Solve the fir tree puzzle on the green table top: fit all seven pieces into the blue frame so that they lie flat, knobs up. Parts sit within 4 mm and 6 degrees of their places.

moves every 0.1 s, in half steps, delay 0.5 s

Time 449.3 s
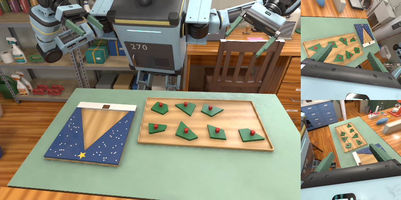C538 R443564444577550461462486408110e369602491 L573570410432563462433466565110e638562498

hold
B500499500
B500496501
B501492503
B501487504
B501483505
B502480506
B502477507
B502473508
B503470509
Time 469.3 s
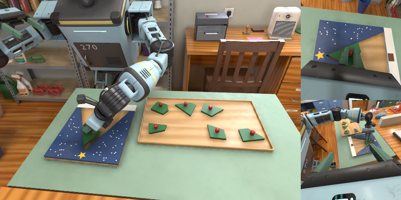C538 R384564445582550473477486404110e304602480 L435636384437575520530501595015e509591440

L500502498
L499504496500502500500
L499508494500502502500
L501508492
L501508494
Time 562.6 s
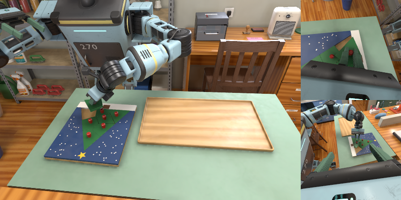C538 R384564445582550473477486404110e304602480 L432629416446577535555501583015e520583443

L502514500
hold
L500502500
hold
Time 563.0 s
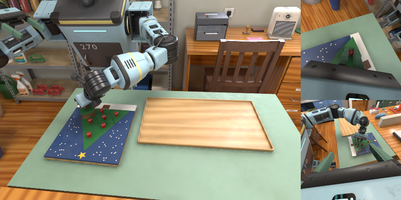C538 R384564445582550473477486404110e304602480 L426636416452576543567500574015e512587440

hold
hold
hold
hold
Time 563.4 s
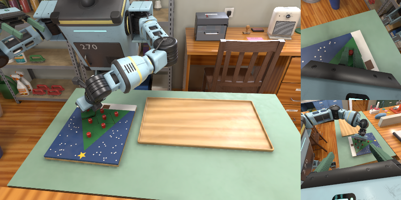C538 R384564445582550473477486404110e304602480 L426638416452576543567501574015e513588440

L500502500500502500500
L500506502
L498510502
L500512500
L500510500
L500510500
L500508500
hold
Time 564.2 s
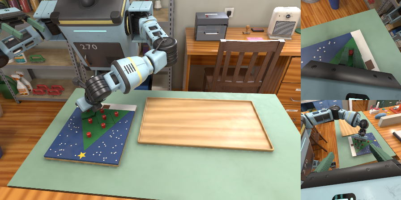C538 R384564445582550473477486404110e304602480 L426639417452576543568501574015e512588440

hold
hold
L500500500500500500517
hold
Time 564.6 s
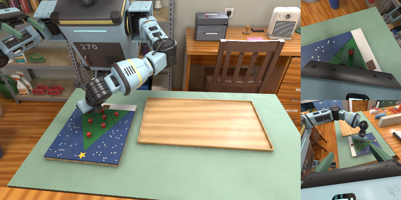C538 R384564445582550473477486404110e304602480 L426641417452576543568501574015e512589440

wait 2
L500496500
L500486500
L500470500
L500452500
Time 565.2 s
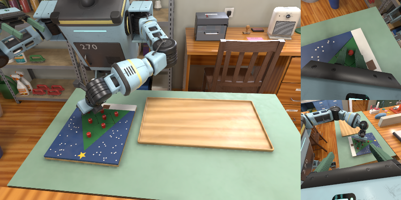C538 R384564445582550473477486404110e304602480 L426641417452576543568500574032e512589440

L503438504e508464501
L511426519e523456507
L521422536e536458513
L529426551
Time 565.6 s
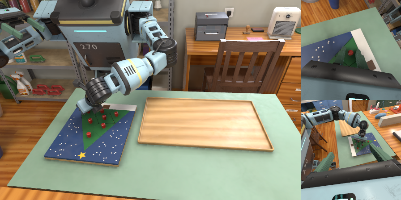C538 R384564445582550473477486404110e304602480 L426639417452576543567501574032e512588440

L534438558
L534450556
L529462549
L521472536
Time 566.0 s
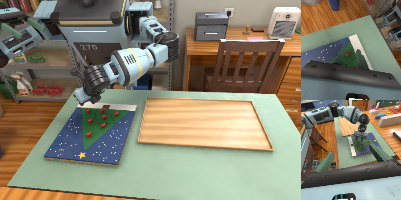C538 R384564445582550473477486404110e304602480 L428624420452577543568501574032e517579442

L513482524
L506492511
hold
L500500500
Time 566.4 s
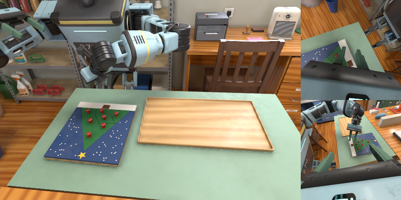C538 R384564445582550473477486404110e304602480 L435612432452577543567501574032e528574447

hold
hold
hold
hold
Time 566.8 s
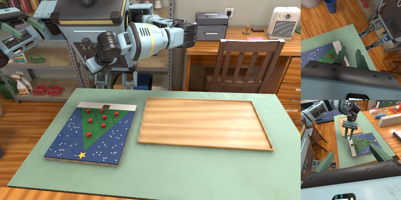C538 R384564445582550473477486404110e304602480 L437608436452577543568501574032e531574449

hold
hold
hold
hold
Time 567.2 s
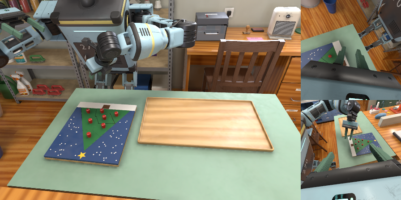C538 R384564445582550473477486404110e304602480 L437608436452577543568501574032e531574449

hold
hold
hold
hold
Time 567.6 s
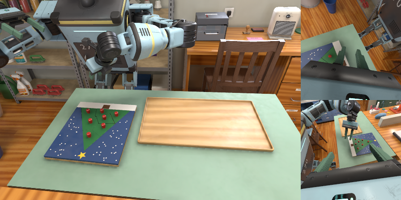C538 R384564445582550473477486404110e304602480 L437608436452577543568501574032e531574449

done
